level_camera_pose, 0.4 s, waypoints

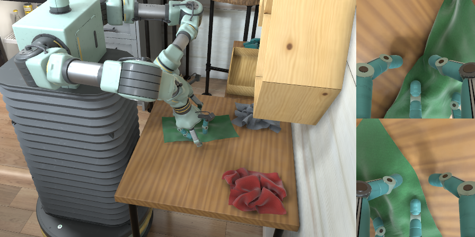R 72 822 946, 36 93 12, -75 36 -55, 45, tips 0 -31 146, 27 15 146, -27 15 147. L 52 822 1076, 38 92 -5, 84 -37 -40, 46, tips 0 31 147, 26 -15 147, -27 -15 146. Base. Camera 846, 0 62 79, 100 0 0
R518706486536593512425536445045t500500500i500500500m500500500 L513706519538592495584463460046t500500500i500500500m500500500 B500500500

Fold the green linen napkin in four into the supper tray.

R519706486532594510424532444054t500496500i504503500m494505501 L514706519534594496585467459053t500504500i503498500m495496501
